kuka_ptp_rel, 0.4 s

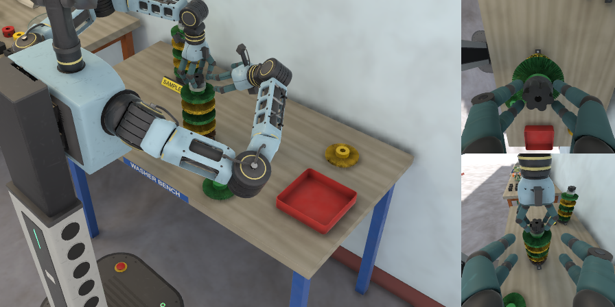R joints 45 59 -34 108 121 -70 38, 464 -131 325, 6 88 -47, 100 -7 0, 68, tips 19 -42 131, 19 42 131, -19 42 131, -19 -42 131. L joints 104 15 -97 86 104 -88 -107, 468 1 260, 0 0 -100, 100 5 0, 44, tips 19 30 131, 19 -30 131, -19 -30 131, -19 30 131. Torso joints 674. Base. Camera -528 -1114 1244, 54 53 -66, 69 -72 0

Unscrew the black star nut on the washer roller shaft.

R: PTP_REL {A1 -0.10, A2 0.01, A3 -0.02, A4 0.00, A5 -0.02, A6 0.05, A7 -0.09}
R: GRIP(67.8)
L: PTP_REL {A1 -2.16, A2 0.36, A3 2.48, A4 0.08, A5 -2.14, A6 -1.35, A7 -37.92}
L: GRIP(35.0)
L: SET_thumb({thumb_x 0.5, thumb_y -3.5, thumb_z -0.3})
L: SET_index({index_x 0.0, index_y 3.9, index_z -0.8})
L: SET_middle({middle_x 0.0, middle_y 5.0, middle_z -0.2})
L: SET_ring({ring_x 0.0, ring_y -3.7, ring_z 0.0})
